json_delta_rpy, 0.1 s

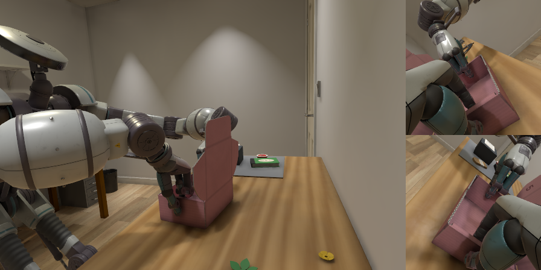R 748 -128 51, 12 -1 -99, 17 99 1, 0, tips 22 44 153, 25 69 153, 9 56 79. L 773 64 63, 7 -27 -96, 13 96 -26, 5, tips 21 -39 153, 24 -73 154, 9 -54 90. Base. Camera 1033 -727 351, -32 93 -16, 95 32 -6

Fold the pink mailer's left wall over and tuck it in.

{"left": {"position": {"x": -0.1, "y": 0.0, "z": -0.7}, "rotation": {"roll": 0.4, "pitch": -0.1, "yaw": 0.0}, "grip": 0.00, "index": {"index_x": -0.3, "index_y": 0.9, "index_z": -0.5}, "middle": {"middle_x": 0.0, "middle_y": 0.0, "middle_z": -1.4}}}
